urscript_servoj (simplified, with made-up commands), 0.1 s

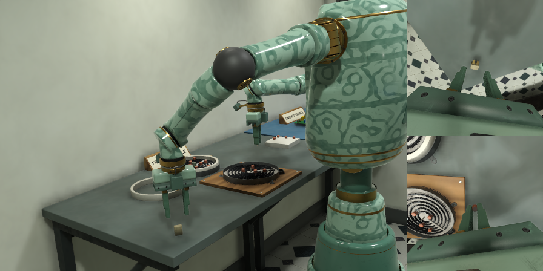R joints 48 34 -63 102 92 -117 89, 416 -164 96, -1 -1 -100, 13 -99 0, 11. L joints 83 76 -118 93 100 -60 -9, 363 490 67, 1 0 -100, -71 -70 -1, 40. Torso joints 409. Base. Camera -312 1421 551, 51 -83 -23, -86 -51 -7
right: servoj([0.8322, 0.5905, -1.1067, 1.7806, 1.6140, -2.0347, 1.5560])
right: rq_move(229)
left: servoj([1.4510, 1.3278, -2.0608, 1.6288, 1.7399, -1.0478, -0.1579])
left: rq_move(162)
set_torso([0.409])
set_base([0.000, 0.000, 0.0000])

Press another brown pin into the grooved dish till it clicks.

right: servoj([0.8523, 0.4512, -1.1447, 1.7321, 1.6020, -2.0852, 1.6623])
right: rq_move(255)
left: servoj([1.4513, 1.3285, -2.0606, 1.6292, 1.7406, -1.0476, -0.1588])
set_base([0.000, 0.000, 0.0002])
